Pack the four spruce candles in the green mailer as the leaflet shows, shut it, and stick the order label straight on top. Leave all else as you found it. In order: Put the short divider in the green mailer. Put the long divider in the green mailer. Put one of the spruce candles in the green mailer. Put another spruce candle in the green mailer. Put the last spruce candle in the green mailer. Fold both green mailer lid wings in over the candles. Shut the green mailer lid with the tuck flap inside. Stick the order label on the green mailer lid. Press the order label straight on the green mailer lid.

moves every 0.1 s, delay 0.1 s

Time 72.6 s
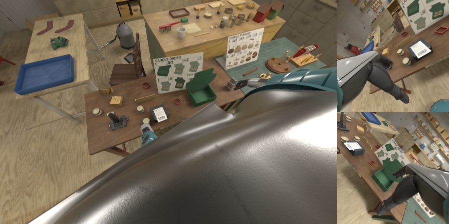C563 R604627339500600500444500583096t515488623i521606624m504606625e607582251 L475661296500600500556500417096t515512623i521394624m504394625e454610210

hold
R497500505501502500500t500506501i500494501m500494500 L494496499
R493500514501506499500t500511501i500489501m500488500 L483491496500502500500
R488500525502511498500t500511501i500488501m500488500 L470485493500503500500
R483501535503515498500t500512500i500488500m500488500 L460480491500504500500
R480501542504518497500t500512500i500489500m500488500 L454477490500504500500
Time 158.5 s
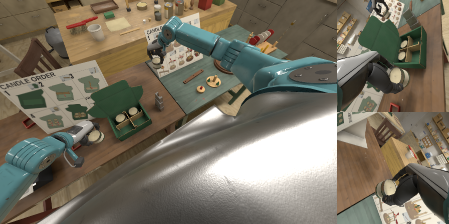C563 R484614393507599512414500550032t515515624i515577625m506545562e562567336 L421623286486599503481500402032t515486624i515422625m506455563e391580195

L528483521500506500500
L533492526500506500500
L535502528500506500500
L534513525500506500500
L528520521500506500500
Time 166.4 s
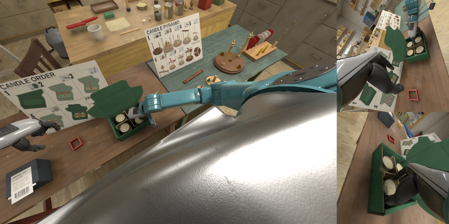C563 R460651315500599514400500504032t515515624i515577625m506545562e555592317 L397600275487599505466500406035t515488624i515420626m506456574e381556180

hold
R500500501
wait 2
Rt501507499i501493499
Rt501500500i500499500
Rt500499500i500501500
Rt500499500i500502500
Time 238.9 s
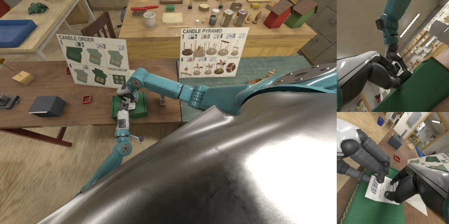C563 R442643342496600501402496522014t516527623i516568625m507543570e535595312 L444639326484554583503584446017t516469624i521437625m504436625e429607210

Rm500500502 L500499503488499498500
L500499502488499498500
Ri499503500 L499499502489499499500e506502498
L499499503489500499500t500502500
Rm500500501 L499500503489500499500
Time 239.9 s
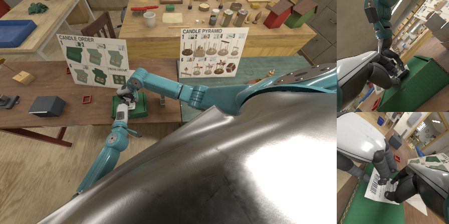C563 R442643342497600501402497522016t516527623i515571625m507543573e535595312 L444640327485576563507564424018t515469624i521437625m504436625e430607210

L500500498
L501500497
L500500497
L500500498
hold
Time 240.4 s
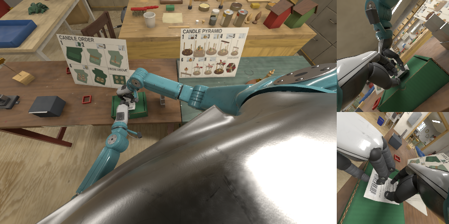C563 R442643342497600501402497522016t516527623i515571625m507543573e535595312 L445640325485576563507564424018t515469624i521437625m504436625e430607208

hold
hold
L501500496
L502500492
L503499487
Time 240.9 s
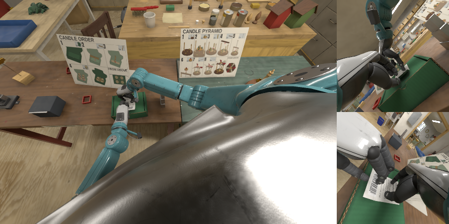C563 R442643342497600501402497522016t516527623i515571625m507543573e535595312 L445640324485576563507564424018t515469624i521437625m504436625e429607207

R502504500 L502497484
R502498500 L497492481
R502492497 L491485479
R503491479501498500500t499496500i500501500m500500502 L482478480
R504495463501496500500 L474475481
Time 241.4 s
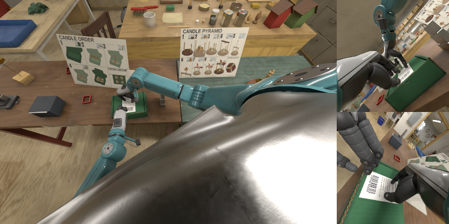C563 R443641340497600501402497522020t515523624i515571625m507543573e536596311 L443635314485576563507564424018t515469624i521437625m504436625e422605197

R504501470500496500500 L468473485e469485484
R502505489 L467474489
R500510499 L469477492
R500512500 L474481493
R500508499 L481486495
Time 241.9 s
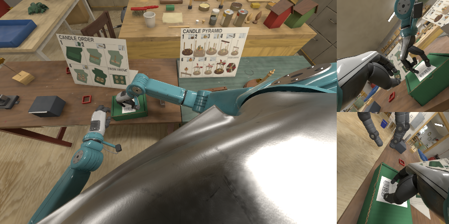C563 R444643330497600501402497518022t515521624i515572625m507543575e539598308 L427621308485576563507564424018t515469624i521437625m504436625e407596191

L488491498
Rt501501501 L494495500
hold
L499501500
hold
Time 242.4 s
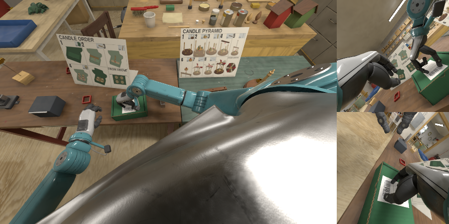C563 R444643331497600501402497517022t514521624i515572625m507543575e538598308 L423618307485576563507564424018t515469624i521437625m504436625e404593190

R501504500t502501500
R501497500
R500490503
R496488519
R494491535t499500500
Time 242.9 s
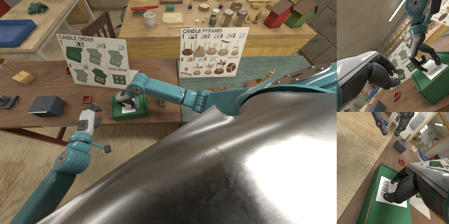C563 R444640333497600501402497517021t516522624i515572625m507543575e538597310 L423618307485576563507564424018t515469624i521437625m504436625e404594190

R493496542
R493500537
R496504523 L500500500
R498506511
R500509503
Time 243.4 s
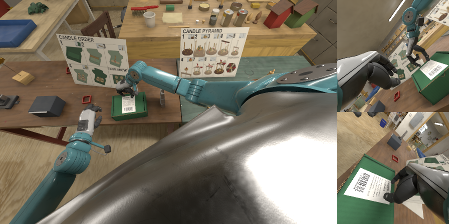C563 R441641349497600501402497517021t515522624i515572625m507543575e531591316 L423618307485576563507564424018t515469624i521437625m504436625e404594190

R500511501
R500508500
R501505500
hold
hold
R501493500t500493500i500506501
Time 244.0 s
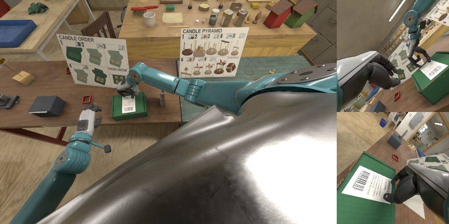C563 R441642349497600501402497518022t515521624i515572625m507543575e530591315 L423618307485576563507564424018t515469624i521437625m504436625e404594190

R502480499t500486500i500512501
R506468499t500487500i500511500
R513464496t500493500
R525464493
R537467490
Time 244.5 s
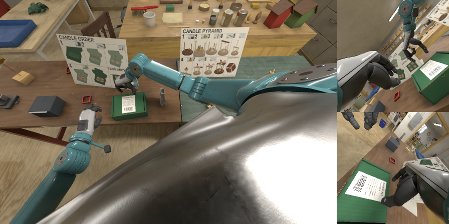C563 R447627347497600501402497518040t515509625i515584625m507543575e538590318 L423618307485576563507564424018t515469624i521437625m504436625e404594190

R543470488
R545471487
R543471488
R541472489
R533478491
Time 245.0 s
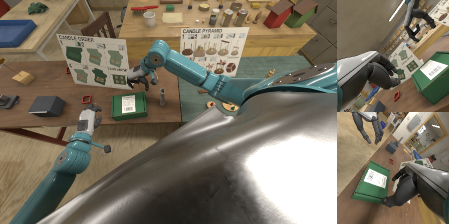C563 R469611341496600502402496518040t515509625i515584625m507543575e559589320 L423618307485576563507564424018t515469624i521437625m504436625e404593190

R523485493
R512492497
hold
hold
hold
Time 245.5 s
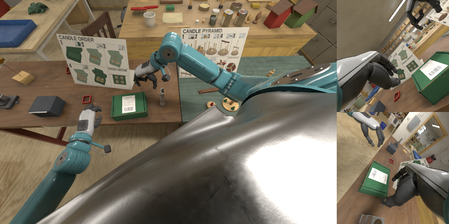C563 R476607339497600501402497518040t515509625i515584625m507543575e565588320 L423618307485576563507564424018t515469624i521437625m504436625e404594190

R500500499
hold
hold
hold
hold
hold
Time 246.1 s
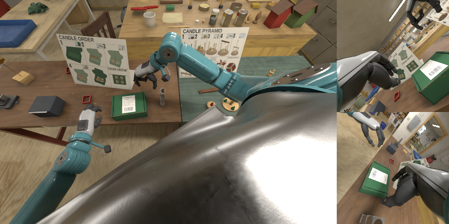C563 R476607339497600501402497517040t515509625i515584625m507543575e565588320 L423618307485576563507564424018t515469624i521437625m504436625e404594190

hold
hold
hold
hold
hold
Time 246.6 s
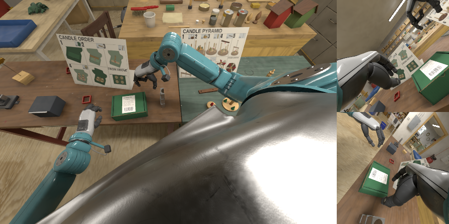C563 R476607339497600501402497517040t515509625i515584625m507543575e565588320 L423618307485576563507564424018t515469624i521437625m504436625e404594190

done
